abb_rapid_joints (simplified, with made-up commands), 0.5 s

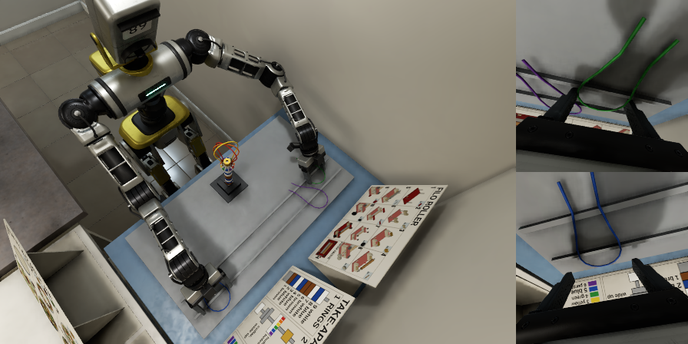R joints 52 3 7 58 0 -80 -7, 676 -280 67, 50 -1 -87, 2 100 0, 100. L joints 60 44 -65 73 54 -58 29, 628 309 29, 53 -1 -85, 1 100 0, 80. Torso joints 462. Base. Camera 734 -232 984, -26 35 -90, 72 69 6
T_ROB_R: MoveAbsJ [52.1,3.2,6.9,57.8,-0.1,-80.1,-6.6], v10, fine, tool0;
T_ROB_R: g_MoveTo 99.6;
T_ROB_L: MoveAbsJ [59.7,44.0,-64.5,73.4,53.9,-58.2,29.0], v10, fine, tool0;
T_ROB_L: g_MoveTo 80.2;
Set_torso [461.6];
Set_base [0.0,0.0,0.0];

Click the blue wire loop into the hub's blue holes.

T_ROB_L: MoveAbsJ [64.8,47.2,-62.5,83.2,52.1,-67.9,33.0], v200, fine, tool0;
T_ROB_L: g_MoveTo 70.2;
Set_base [0.1,0.0,0.0];
